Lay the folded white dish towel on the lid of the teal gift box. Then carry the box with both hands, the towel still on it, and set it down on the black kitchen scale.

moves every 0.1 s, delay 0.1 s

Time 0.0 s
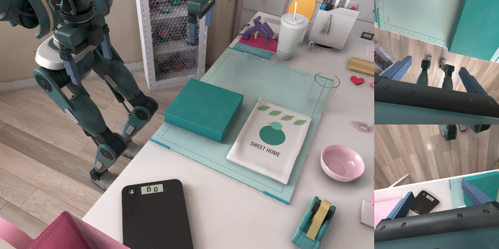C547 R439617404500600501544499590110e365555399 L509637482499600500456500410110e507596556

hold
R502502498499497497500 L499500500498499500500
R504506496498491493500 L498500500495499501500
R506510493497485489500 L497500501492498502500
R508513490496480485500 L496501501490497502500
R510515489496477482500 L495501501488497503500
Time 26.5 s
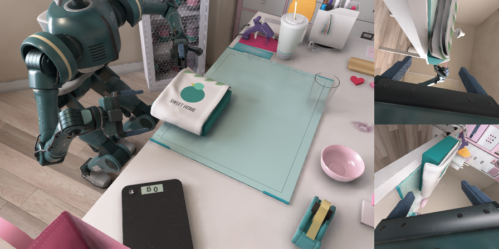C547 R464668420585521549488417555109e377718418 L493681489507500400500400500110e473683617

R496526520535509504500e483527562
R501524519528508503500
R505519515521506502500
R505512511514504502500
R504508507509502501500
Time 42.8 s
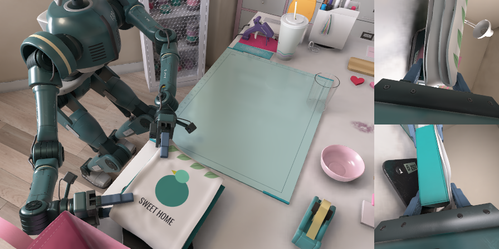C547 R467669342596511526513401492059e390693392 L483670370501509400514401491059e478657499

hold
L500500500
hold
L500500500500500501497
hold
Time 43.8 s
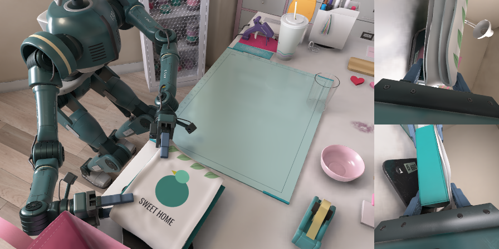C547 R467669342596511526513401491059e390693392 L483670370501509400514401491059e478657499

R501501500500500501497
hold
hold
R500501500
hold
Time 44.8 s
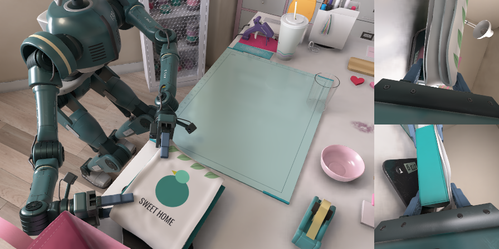C547 R467669342596511526513401492059e390693392 L483670370501510400515401491059e478657499

hold
hold
hold
hold
hold
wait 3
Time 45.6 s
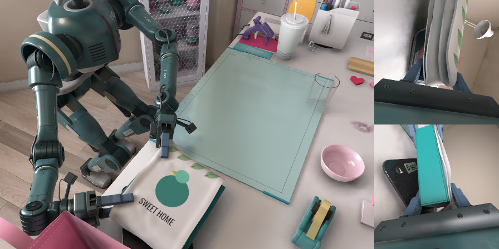C547 R467669342596511526513401491059e390693392 L483670370501510400515402491059e478657499

hold
R500501500500500501525
hold
R500501500
hold
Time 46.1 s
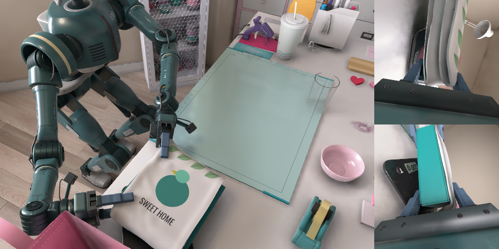C547 R468670342596511527514401491073e390693392 L483670370501509400515402491059e478657499

hold
hold
R499499500
R495497500
R490496499
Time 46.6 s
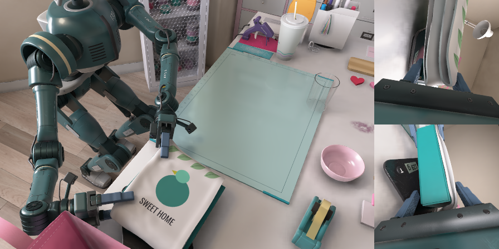C547 R467669342596512526514401491084e390693392 L483670370501509400515402491059e478657499

R483497499
R478498498
R473499498
R472498498 L500500500500500500510
R472497498 L500500500500500500504
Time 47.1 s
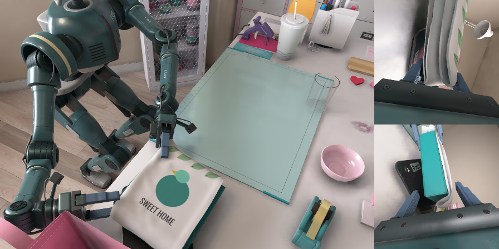C547 R458668341596512526514401491084e384693392 L483670370501509400515402491059e478658499

R474495498 L500500500500500499514
R476493498 L499500500
R479491499 L499500499500500498525
R483490499 L499501499501501497500
R486491499 L498502500501501496518
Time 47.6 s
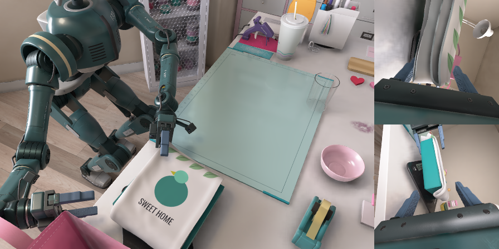C547 R444666340596512526514401491084e378692391 L483670370501509400513401491085e478658499

R490493499 L498502500501500496500
R493495500 L498502499501500496508
L498502499501501495500
L498503499501501495500
L499502499501500496500
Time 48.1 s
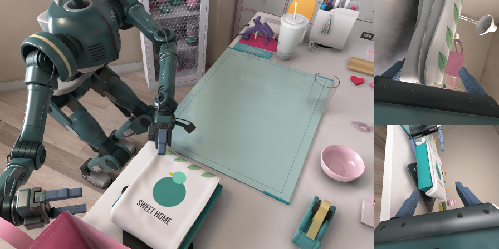C547 R439663339596512526515401491084e375691391 L482671369501511401505401489109e477657499

L499501499500500497500
hold
hold
hold
hold
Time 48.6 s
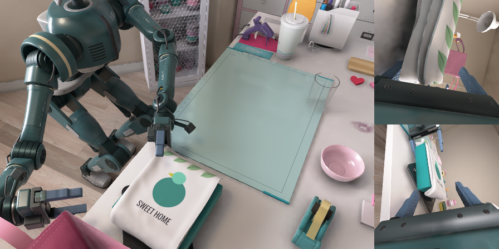C547 R439663340596512526515401491084e375691391 L481672369501512401501401488109e477657498

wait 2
L500500500
L500501500
L500502500
L500502500
L500502500
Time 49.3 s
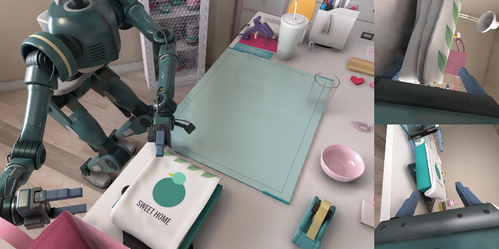C547 R439663340596512526514401491084e376691391 L481673369501511401501401489109e476657498

hold
L500502500
L500502500
L500503500
L500504500
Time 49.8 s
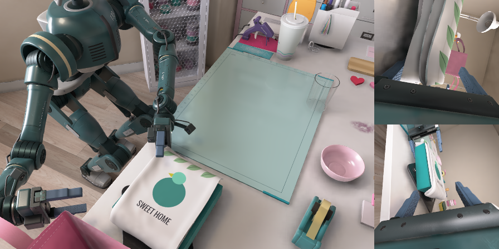C547 R439662340596512526514401492084e376691391 L482673369501511401501401489109e476658498

L500500500
hold
hold
hold
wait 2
L497499504
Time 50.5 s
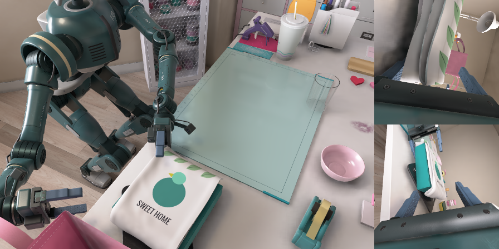C547 R439663340596512526514401491084e376691391 L481673369501512401501401488109e476658498

L494498509
L490497516
L487498521
L484499526
L482497528
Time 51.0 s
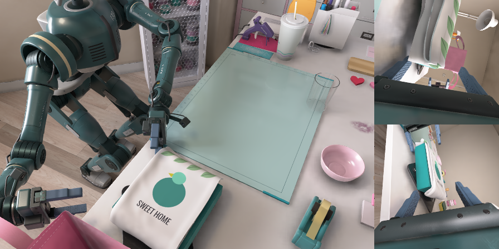C547 R439663340596512526514401491084e376691391 L477672377501512401501401488109e483650503

L483493528
L485487525
L487480519
L490475514
L493478510
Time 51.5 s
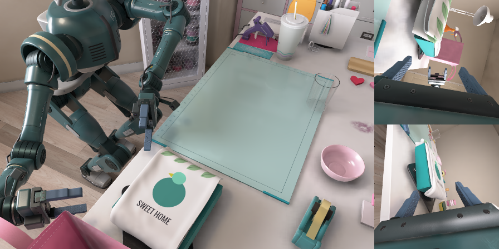C547 R439663340596512526514401491084e376691391 L469666390501512401501401488109e488636511

L496484506
L498492502500501500500
hold
L500500500
hold
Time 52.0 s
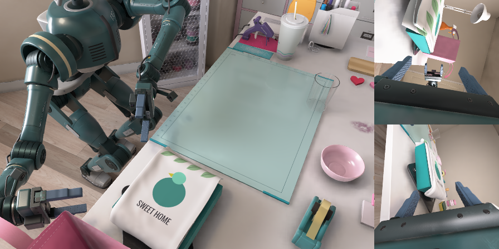C547 R439663340596512526514401491084e376691391 L467660392501512401501401488109e488628514

hold
hold
hold
hold
hold
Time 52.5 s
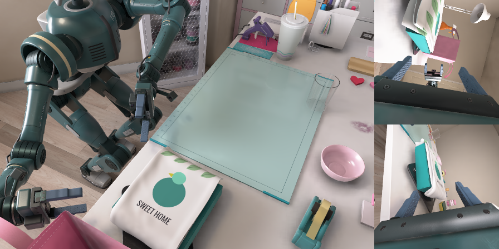C547 R439663340596512526514401491084e376691391 L467660392501512401501401488109e488629514

hold
hold
hold
hold
hold
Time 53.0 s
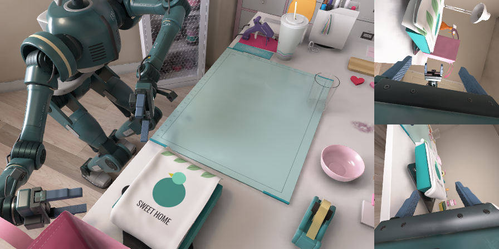C547 R439663340596512526514401491084e376691391 L467660392501512401501401488109e488629514

done
